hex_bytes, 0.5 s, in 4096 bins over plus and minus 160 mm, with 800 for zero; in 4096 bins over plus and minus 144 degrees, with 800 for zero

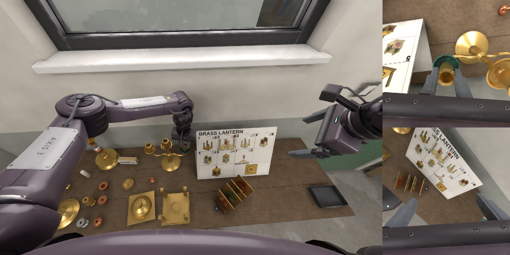R 313 314 230, -10 90 42, 55 -30 78, 110. L -35 611 390, 0 100 0, -99 0 15, 28. Base. Camera 1606, 0 77 64, 100 0 0

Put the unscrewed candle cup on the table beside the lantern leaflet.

8027FA7FB8008008000008027FD8008007FF8A0A59800800800
